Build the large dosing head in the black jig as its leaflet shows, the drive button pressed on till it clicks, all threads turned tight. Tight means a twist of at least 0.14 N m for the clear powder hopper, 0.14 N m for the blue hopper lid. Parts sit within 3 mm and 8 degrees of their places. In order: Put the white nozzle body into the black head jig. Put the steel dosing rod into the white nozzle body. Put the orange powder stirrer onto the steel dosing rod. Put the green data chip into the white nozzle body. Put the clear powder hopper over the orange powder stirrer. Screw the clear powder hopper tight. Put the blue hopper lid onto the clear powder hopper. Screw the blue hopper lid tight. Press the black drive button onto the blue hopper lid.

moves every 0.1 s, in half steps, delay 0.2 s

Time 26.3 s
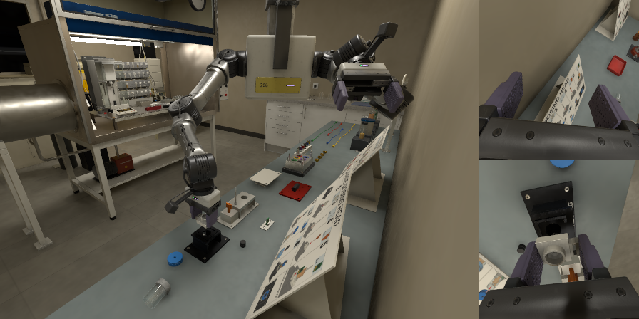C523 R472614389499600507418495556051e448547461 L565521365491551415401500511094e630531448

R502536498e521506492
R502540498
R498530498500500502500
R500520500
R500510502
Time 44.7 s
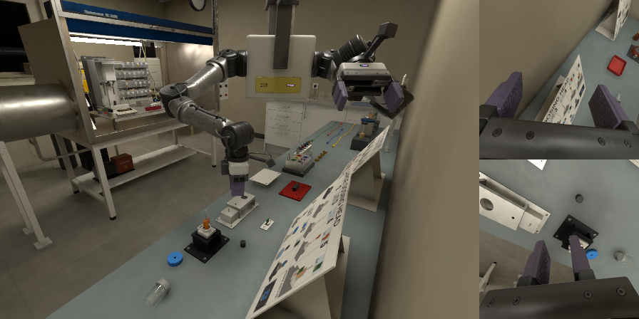C523 R502600403499600500500500400030e445539458 L565521365491551415401500511094e630531448

R576586541500560500500
R562578534500548500500
R541560523500532498500
R521538513498518498500
R507522505498508500500
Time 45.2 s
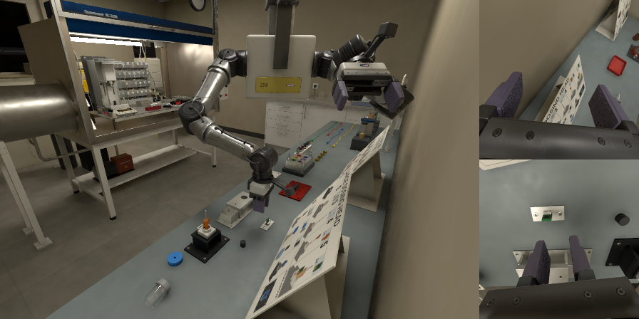C523 R521622413500600500448500414030e459553460 L565521365491551415401500511094e630531448

R504510500500504500500
hold
R498500500
hold
hold
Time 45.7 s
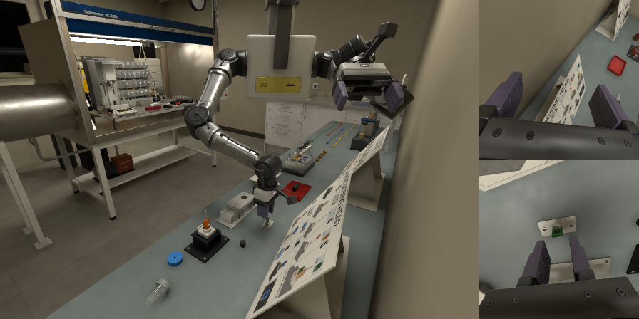C523 R523626414500600500443500418030e460555461 L565521365491551415401500511094e630531448

R500516502500500500496
R500530502500502500500
R500532504
R500524502
hold
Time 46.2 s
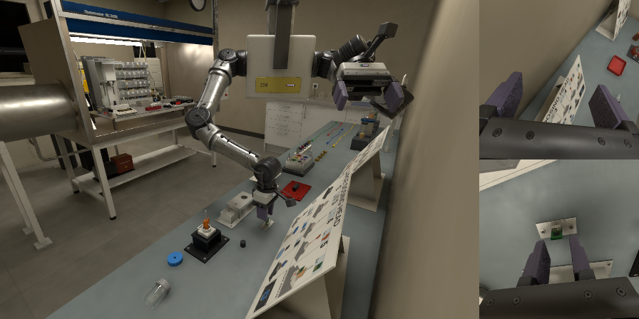C523 R523630415500600500442500418030e462557462 L565521365491551415401500511094e630531448

R500504500
hold
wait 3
R500500500500502500474
hold
hold
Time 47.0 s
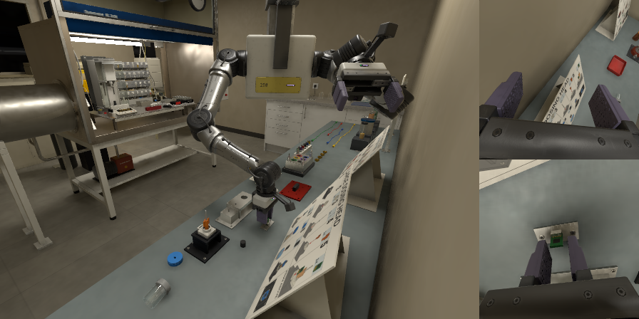C523 R522633415500600500442500419026e462558463 L565521365491551415401500511094e630531448

hold
hold
hold
hold
hold
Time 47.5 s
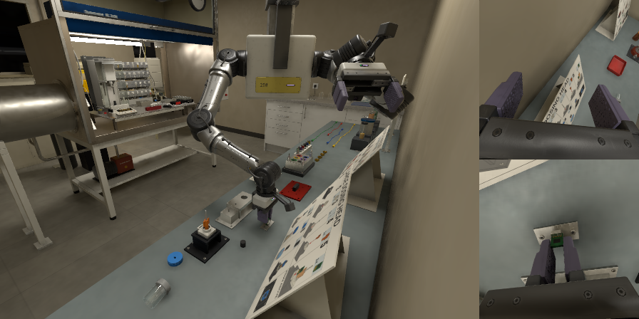C523 R522633415500600500442500419015e462558463 L565521365491551415401500511094e630531448

R500478500
R500442500
R483418492
R454416482502500498500e447454488
R427424473504500498500
R409438467506500497500
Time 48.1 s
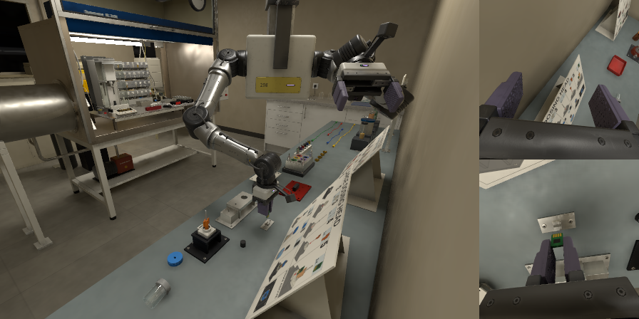C523 R520620414500600500442500419015e454551461 L565521365491551415401500511094e630531448

R402448464506500497500
R400450464506500497500
R400450464504500497500
R400452464504500497500
R398466461506500497500
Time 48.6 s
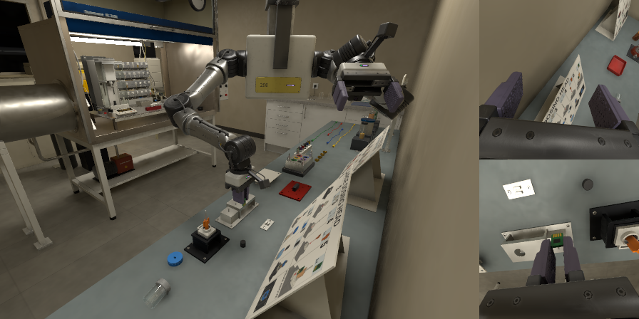C523 R495604405503600505442506419015e439541463 L565521365491551415401500511094e630531448

R396488461506500497500
R409524467504500497500e492492501
R434562476502500498500
R462578485502500498500
R485570494
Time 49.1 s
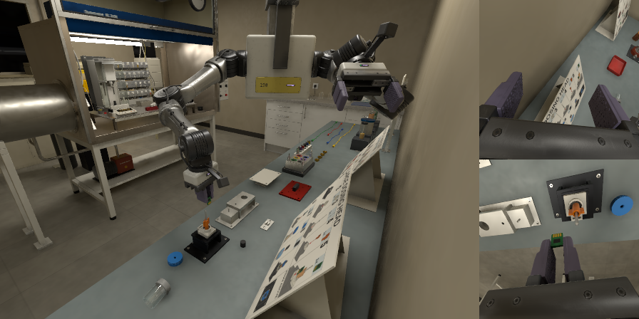C523 R469602395507599510442512419015e435538464 L565521365491551415401500511094e630531448

R496546500
R500524500
R500510500500500500500
hold
hold
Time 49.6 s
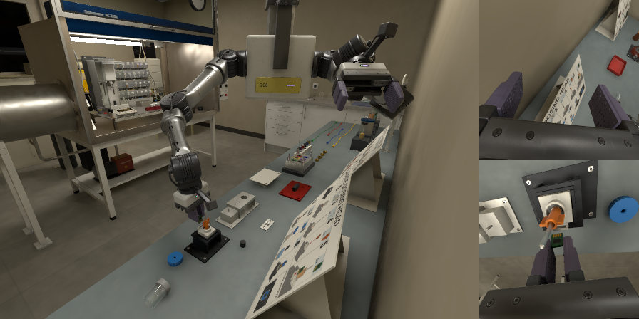C523 R465615394508599511442513419015e440543463 L565521365491551415401500511094e630531448

hold
hold
R500508498
R500516498500498500500
R500516500
R500510500
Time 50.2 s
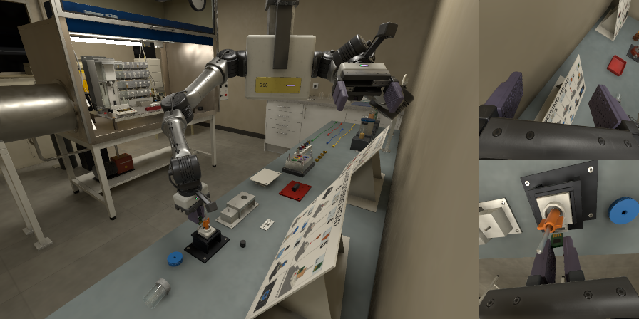C523 R466617394508599511443514419015e441544463 L565521365491551415401500511094e630531448

R500504498
R502502496
R504502497
hold
R504502498
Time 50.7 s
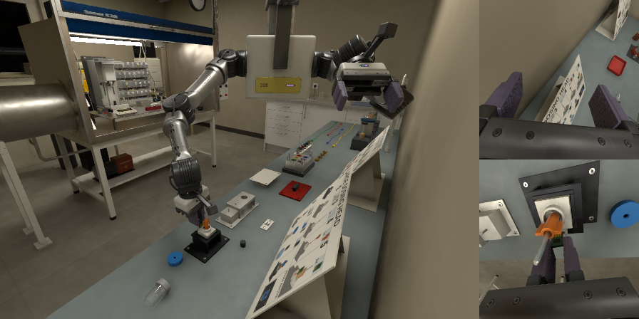C523 R466618393508599511443514419015e442544462 L565521365491551415401500511094e630531448

R504500497
R502500496
R500500496498500502500
R498502496491500505500
R498502498485500508500
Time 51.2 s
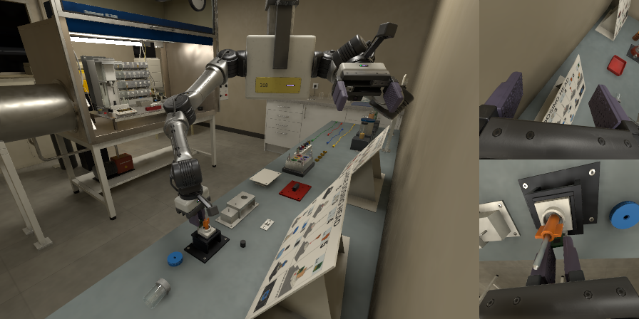C523 R466619393507599511443513419015e443545462 L565521365491551415401500511094e630531448

R500504502485500510500
R502504502487500508500
R502508502493500505500
R500510502
R500508502
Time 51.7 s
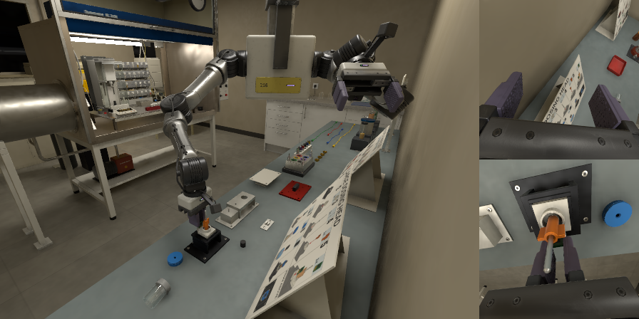C523 R466620393500600500443500418015e439545465 L565521365491551415401500511094e630531448

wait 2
R500502500500500500540
R500502500500500500540
R500502500500500500540
R500502500500500500540
hold
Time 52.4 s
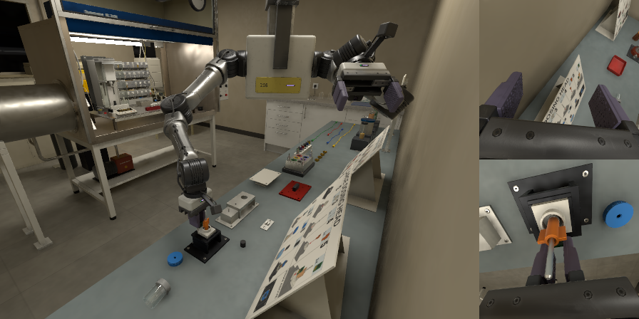C523 R466621394500600500443500418022e439545465 L565521365491551415401500511094e630531448

hold
hold
hold
R500488500
R500466500
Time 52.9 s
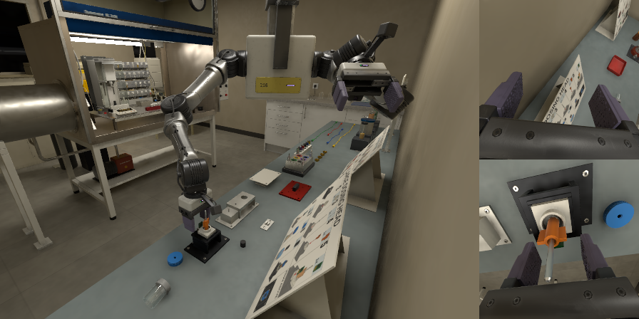C523 R466621394500600500443500418057e439545465 L565521365491551415401500511094e630531448

R498456500
R500462500
R500478500
hold
R502502500
